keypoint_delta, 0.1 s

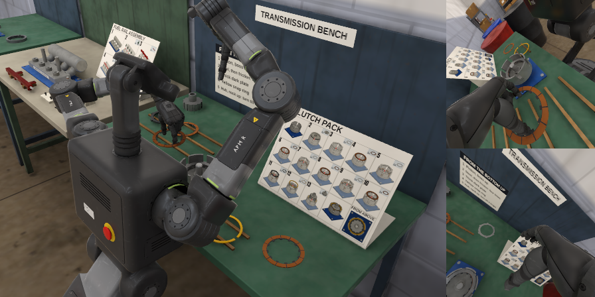R 45 441 1095, 0 100 -1, 72 1 69, 96, tips 15 -12 123, 21 106 124, 4 106 125, -13 107 122, -28 104 102. L -180 745 1205, 0 100 1, -65 -1 76, 46, tips 6 1 125, 15 -79 126, 5 -40 64, -10 -38 59, -21 -38 54. Base. Camera 1713, 1 55 84, 100 -2 0

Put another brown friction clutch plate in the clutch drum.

R500500500 L534489456479501533524499463t497528489i500473496m500500500r500500500l500500500 B500500500
